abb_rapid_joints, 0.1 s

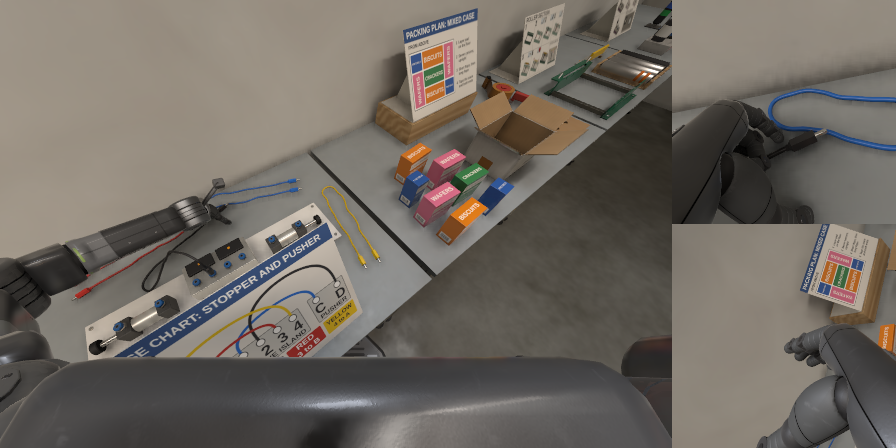R joints 92 64 -27 133 78 -82 145, 367 -183 643, 52 85 -7, 81 -51 -27, 96, tips 15 -12 123, 21 106 124, 4 106 125, -13 107 122, -28 104 102. L joints 47 59 -75 91 22 -57 116, 513 397 14, 26 -19 -95, -59 -81 0, 47, tips 15 -4 123, 15 -89 124, 6 -44 74, -10 -40 66, -21 -40 59. Torso joints 340. Base. Head 0 56. Camera 68 0 639, 55 0 -84, 0 -100 0
T_ROB_R: MoveAbsJ [91.6,63.9,-27.3,132.7,77.9,-82.3,145.0], vmax, fine, tool0;
T_ROB_R: g_MoveTo 96.0;
T_ROB_R: Set_thumb [14.9,-12.0,123.1];
T_ROB_R: Set_index [21.1,105.6,124.2];
T_ROB_R: Set_middle [3.9,106.3,125.3];
T_ROB_R: Set_ring [-12.5,106.7,121.6];
T_ROB_R: Set_little [-28.1,104.4,102.2];
T_ROB_L: MoveAbsJ [47.1,59.3,-75.3,91.3,22.1,-57.2,116.0], vmax, fine, tool0;
T_ROB_L: g_MoveTo 47.2;
T_ROB_L: Set_thumb [15.0,-4.3,123.5];
T_ROB_L: Set_index [15.2,-89.1,124.1];
T_ROB_L: Set_middle [6.5,-43.9,74.2];
T_ROB_L: Set_ring [-10.2,-39.9,66.4];
T_ROB_L: Set_little [-21.2,-39.6,59.2];
Set_torso [340.3];
Set_base [0.0,0.0,0.0];
Set_head [-0.1,55.9];

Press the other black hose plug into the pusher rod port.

T_ROB_L: MoveAbsJ [46.3,59.2,-75.3,93.5,20.9,-59.0,117.5], vmax, fine, tool0;
T_ROB_L: g_MoveTo 47.4;
T_ROB_L: Set_thumb [14.8,-4.0,123.5];
T_ROB_L: Set_index [15.6,-89.3,123.7];
T_ROB_L: Set_middle [6.5,-43.9,74.1];
T_ROB_L: Set_ring [-10.2,-39.8,66.3];
T_ROB_L: Set_little [-20.9,-39.5,59.1];
Set_base [-0.2,0.0,0.0];
Set_head [-0.1,55.8];
